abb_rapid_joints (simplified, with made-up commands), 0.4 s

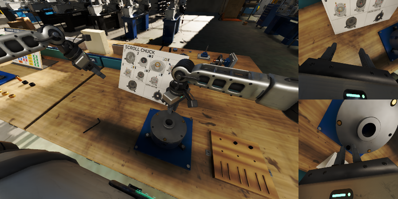R joints 84 11 -93 89 -95 86 -158, 424 15 110, -1 0 -100, -82 57 1, 21. L joints 101 84 -99 96 -75 65 -29, 468 415 208, 40 -30 -86, -61 -80 0, 70. Torso joints 479. Base. Head 19 47. Camera 115 26 492, 65 22 -73, 32 -95 0
T_ROB_R: MoveAbsJ [83.8,11.5,-92.5,88.6,-95.4,86.0,-157.6], v10, fine, tool0;
T_ROB_R: g_MoveTo 20.7;
T_ROB_L: MoveAbsJ [100.9,84.3,-99.0,96.0,-74.9,64.7,-28.6], v10, fine, tool0;
T_ROB_L: g_MoveTo 70.0;
Set_torso [479.5];
Set_base [0.0,0.0,0.0];
Set_head [18.7,47.0];

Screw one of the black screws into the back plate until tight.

T_ROB_R: MoveAbsJ [83.8,11.4,-92.5,88.5,-95.3,86.0,-157.9], v10, fine, tool0;
T_ROB_R: g_MoveTo 0.0;
Set_base [-0.1,0.0,0.0];
Set_head [18.7,46.9];
